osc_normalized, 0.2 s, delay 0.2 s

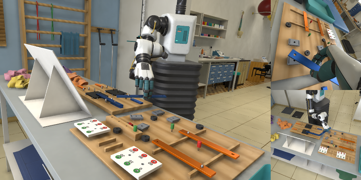R 516 -312 92, 0 -1 -100, 100 -5 0, 19, tips 15 29 124, 24 62 126, 6 63 125, -10 43 56, -22 42 51. Base. Camera 1314 -513 315, -95 18 -24, 17 98 7

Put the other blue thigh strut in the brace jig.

[-0.086, -0.030, -0.002, -0.006, 0.001, 0.224, 0.92, 0.000, 0.000, 0.000, 0.000, 0.000, 0.000, 0.000, 0.000, 0.000, 0.000, 0.000, 0.000, 0.000, 0.000, 0.000, 0.000, 0.000, 0.000]
